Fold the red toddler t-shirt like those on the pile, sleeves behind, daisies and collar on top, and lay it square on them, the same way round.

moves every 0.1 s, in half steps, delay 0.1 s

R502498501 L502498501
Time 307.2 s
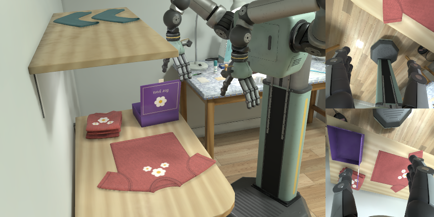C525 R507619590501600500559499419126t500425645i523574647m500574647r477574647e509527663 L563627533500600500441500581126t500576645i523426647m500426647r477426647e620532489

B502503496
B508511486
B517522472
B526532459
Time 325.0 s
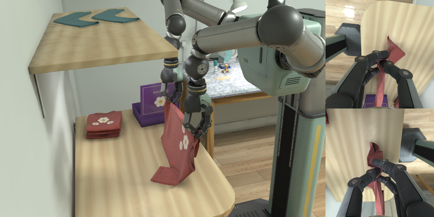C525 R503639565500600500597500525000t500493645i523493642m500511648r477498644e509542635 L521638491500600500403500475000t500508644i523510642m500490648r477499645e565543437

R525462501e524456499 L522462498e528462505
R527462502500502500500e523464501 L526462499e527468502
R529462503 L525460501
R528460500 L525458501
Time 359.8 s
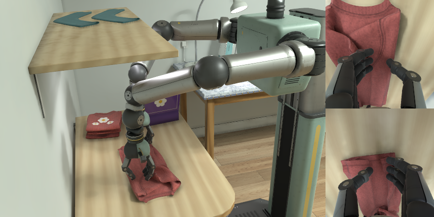C525 R466685557500600500597500525030t500475645i523523647m500523646r477522647e496577614 L466682496500600500403500474030t500525645i523478647m500477646r477477646e530579470

R490498498 L491498496
R494498498 L493498497
R496496499 L494498498
R496492499499500502500 L500494500499500502500
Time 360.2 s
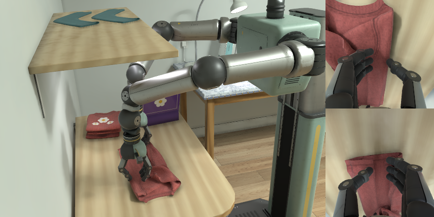C525 R463685556500600500597500525030t500475645i523523647m500523646r477522647e496577613 L463682495500600500403500474030t500525645i523478647m500477646r477477646e529580473

R498488499499500504500 L502488501498500506500
R500480500499500508500 L503480499496500509500
R502474501498500510500 L503476499497500514500
R502470501497500512500 L503472499498500516500
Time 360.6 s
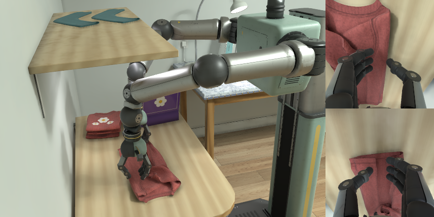C525 R462682556496600499597504526030t500475645i523523647m500523646r477522647e496575614 L462679495495600498403495475030t500525645i523478647m500477646r477477646e529578471

R500468500497500512500 L504468501497500518500
R502468501497500512500e504476512 L502468501495500517500
R502470501498500510500 L503472499496500516500e512478479
R502476501499500508500 L502476501497500512500
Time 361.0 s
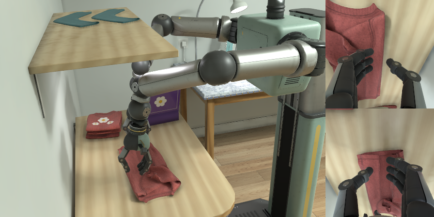C525 R462675556487599497596514525030t500475645i523523647m500523646r477522647e497571619 L462673495482598495405481475030t500525645i523477647m500477646r477477646e533574463

R500482500498500506500 L504482501499500508500
R502490501499500504500
L502496501499500502500
hold
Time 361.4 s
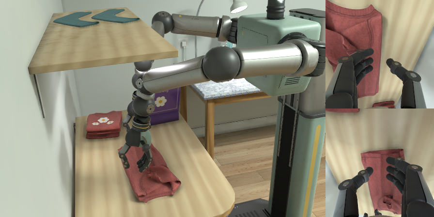C525 R462672556483598496595518525030t500475645i523523647m500523646r477522647e498568621 L463670495477597495406476475030t500525645i523477647m500477646r477477646e535571460

hold
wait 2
Re501506498 L503498499e499508504
Le499512504
R502496501e502512501 Le501512503
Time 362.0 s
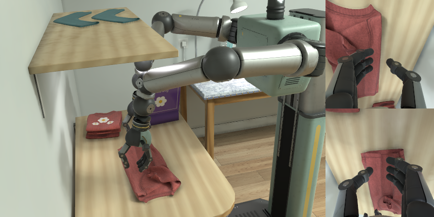C525 R462672556483598496595518525030t500475645i523523647m500523646r477522647e498568621 L462670495476597494406476475030t500525645i523477647m500477646r477477646e535571460

Re502514501 Le501512503
Re502516501 Le501516503
Re504516500 L502496501e501518503
Re504520500 Le503520503
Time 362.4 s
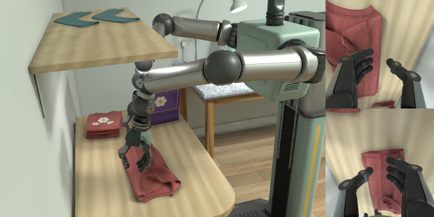C525 R462672556483598496595518525030t500475645i523523647m500523646r477522647e498571622 L462670495476597494406476475030t500525645i523477647m500477646r477477646e536573459

Re504522500 Le503522503
Re504520500 Le503522503
R504498501e504520500 L502498501e503522503
Re504520500 Le502520505
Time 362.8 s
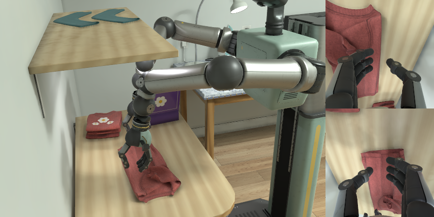C525 R461672556483598496595518525030t500475645i523523647m500523646r477522647e500575623 L463670495476597494406476475030t500525645i523477647m500477646r477477646e537577459

Re505520498 Le502520505
R502498501e505520498 Le502522505
Re505520498 Le502520505
Re503518497 L503500499e502518505
